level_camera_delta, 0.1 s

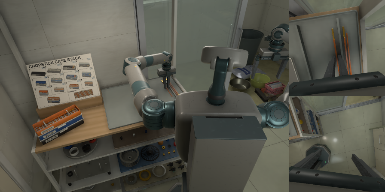R 650 673 988, 0 100 0, 100 0 -8, 128. L 109 932 1299, 0 100 0, 96 0 27, 13. Base. Camera 951, -4 61 79, 100 7 0

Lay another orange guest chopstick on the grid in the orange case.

R500500500500500500500 L500501500500500500500 B500500500
